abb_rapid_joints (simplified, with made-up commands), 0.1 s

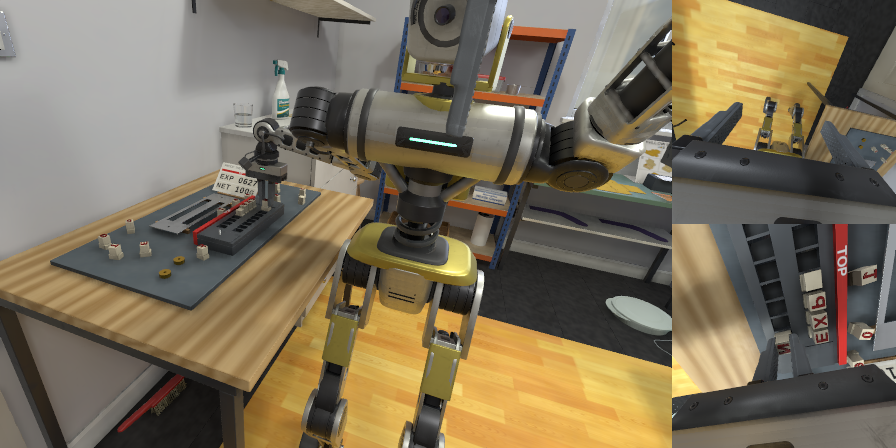R joints -61 -15 96 119 -116 101 -80, -175 -449 77, 0 0 -100, -1 -100 0, 17. L joints 141 11 -121 63 141 -101 42, 458 83 464, 0 0 -100, 0 -100 0, 110. Torso joints 406. Base. Camera 698 18 491, -87 -24 -43, -31 95 9
T_ROB_R: MoveAbsJ [-60.9,-14.8,95.6,118.6,-115.9,101.1,-79.6], v10, fine, tool0;
T_ROB_R: g_MoveTo 17.3;
T_ROB_L: MoveAbsJ [141.4,11.1,-120.7,62.6,141.5,-100.7,42.3], v10, fine, tool0;
T_ROB_L: g_MoveTo 110.0;
Set_torso [405.5];
Set_base [0.0,0.0,0.0];

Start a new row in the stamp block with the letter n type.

T_ROB_R: MoveAbsJ [-60.5,-14.8,94.9,118.1,-116.7,100.3,-79.8], v40, fine, tool0;
T_ROB_R: g_MoveTo 13.3;
